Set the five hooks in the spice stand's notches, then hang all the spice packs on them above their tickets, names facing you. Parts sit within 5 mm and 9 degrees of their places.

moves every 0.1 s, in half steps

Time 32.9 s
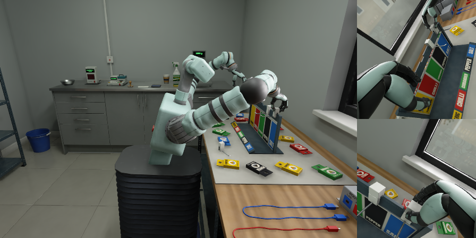C519 R626578506503594534600497498015t513526604i517554605m503554605e563537426 L597564578500600498415501553036t512485605i518437605m504437605e528556633

R498516499t501513496i500491497m501495498
R498512499t500504499i500497499m500498499
R497506498t500499500i500501500m500501500
R497502498t500499500i500502500
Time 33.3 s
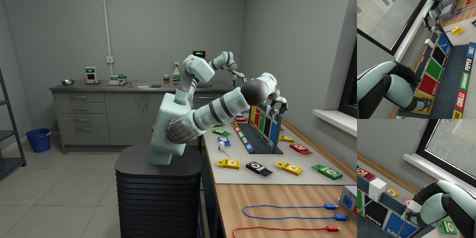C519 R626581506503594534600497498018t513525604i518555605m503555605e564538426 L597564578500600498415501553036t512485605i518437605m504437605e528556633

Rt500499500i500502500m500502500
Rt500498500i500502500m500503500
Rt500494500i500505500m500506500
Rt500492500i500506500m500507500
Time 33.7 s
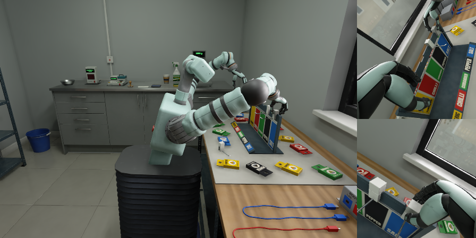C519 R626581506503594534600498498026t512521604i518559605m503559605e564539426 L597564578500600498415501553036t512485605i518437605m504437605e528556633

hold
Ri500503500
hold
R498490499
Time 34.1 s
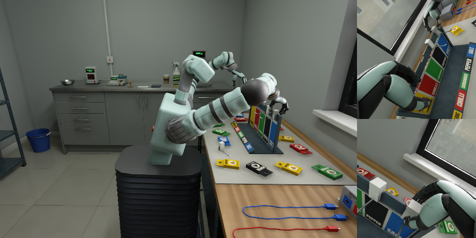C519 R626581506503594534600498498034t512516604i518563605m503563605e564538426 L597564578500600498415501553036t512485605i518437605m504437605e528556633

R498480499
R497470498
R492462497
R484456498
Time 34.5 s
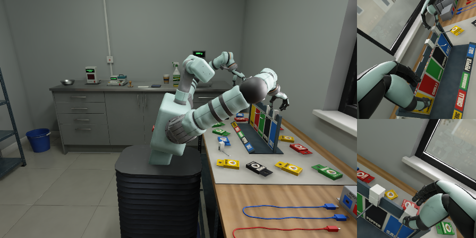C519 R625575506503594534600498498035t512516604i518563605m503563605e563537426 L597564578500600498415501553036t512485605i518437605m504437605e528556633

R478456499
R477464497
R478474499
R487486497
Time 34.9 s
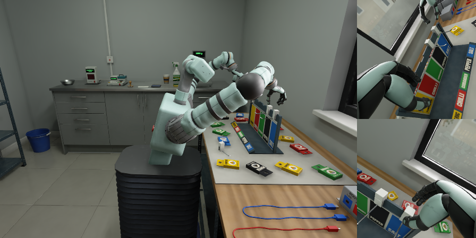C519 R621568506503594534600497498035t512516604i518563605m503563605e560533426 L597564578500600498415501553036t512485605i518437605m504437605e528556633

hold
hold
hold
R497496498
R496486499e499492504 L494488498e503492500
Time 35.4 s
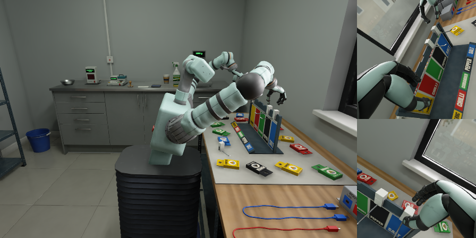C519 R621568506503594534600498498035t512516604i518563605m503563605e560533426 L597564578500600498415501553036t512485605i518437605m504437605e528556633

R494472498e496482505 L492474497e501480498
R491460498e495472504 L492460497e500468497
R491452498501498498500e494468505 L492450497501500498500e502462497
R497446498e494466508 L494446498e506462495
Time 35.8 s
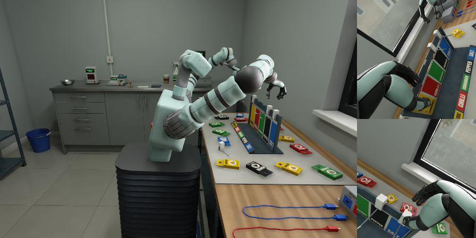C519 R620561506503594534600497498035t512516604i518563605m503563605e557527426 L596557578501600498415501553035t512485605i518437605m504437605e528550632

R500458497e497470508 L498456499e505466496
R500464497e497468508 L500462497e501464498
R498458499e494464508 L500458497e500460497
R497458498e494464508 L497458498e500460497
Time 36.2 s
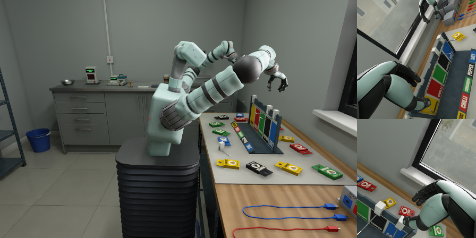C519 R620552506503594535600497498035t512516604i518563605m503563605e555519428 L596548578501600498415502553035t512485605i518437605m504437605e528541631

R497460498e494466508 L497460498e500462497
R497462498e496468509 L500462497e500464497
R500464497e497470508 L500464497e502466497
R500462497e497468508 L500458497e502464497
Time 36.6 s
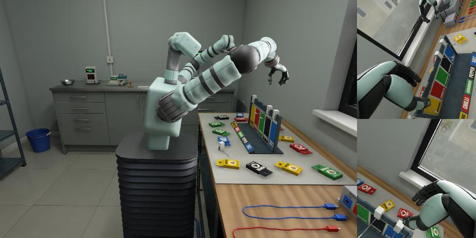C519 R620543506503594535600497498035t512516604i518563605m503563605e554511429 L595539578501600498415501553035t512485605i518437605m504437605e527533631

R500458497e496464509 L500456497e501462496
R500460497e496466509 L498458499e501462496
R500462497e497468508 L497462498e502466497
R498462499e498468509 L500462497500500500500e502464497
